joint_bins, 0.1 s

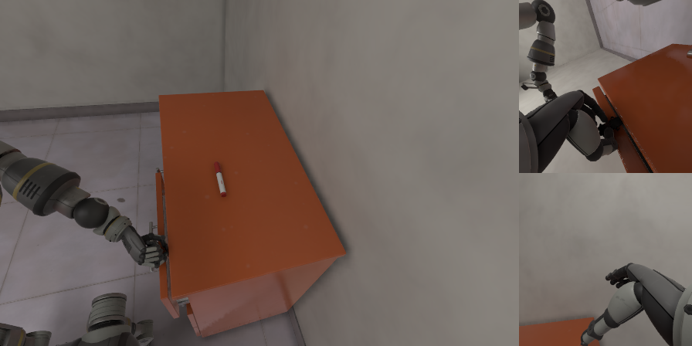R joints 15 18 1 138 -135 46 -137, 546 -109 231, 41 84 -35, 88 -25 41, 81, tips 13 -10 103, 18 89 104, 3 90 105, -11 90 102, -24 88 86. L joints -32 54 -4 128 -7 6 -42, 399 221 -1, 93 0 -38, 1 100 2, 6, tips 15 -25 91, 15 -49 92, 5 -37 55, -8 -34 49, -18 -34 45. Torso joints 199. Camera 475 -77 647, 27 59 -76, 95 -28 12

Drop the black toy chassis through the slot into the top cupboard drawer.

128 128 128 128 128 128 128 255 128 128 128 128 128 128 128 128 128 128 128 128 128 128 128 132 133 124 128 132 124 133 0 128 128 128 128 128 128 128 128 128 128 128 128 128 128 128 128
